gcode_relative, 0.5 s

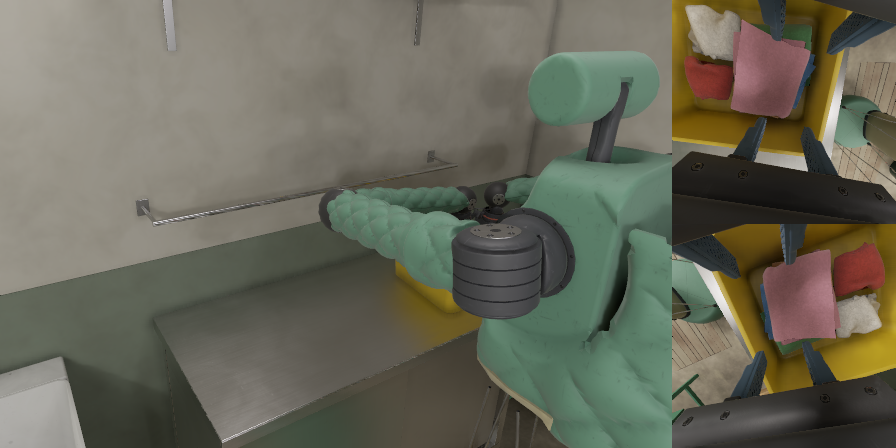R 582 -510 188, 7 5 -100, 95 -30 5, 50. L 614 -404 188, 3 -8 -100, -95 30 -6, 50. Base. Camera -270 881 948, 70 -60 -40, -64 -77 3

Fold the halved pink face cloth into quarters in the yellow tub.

T1 G91 G1 X-15.2 Y-11.1 Z39.2 A0.1 B0.1 C0.0 S57.6
T2 G91 G1 X-4.3 Y37.2 Z39.2 A0.0 B0.4 C0.0 S58.6
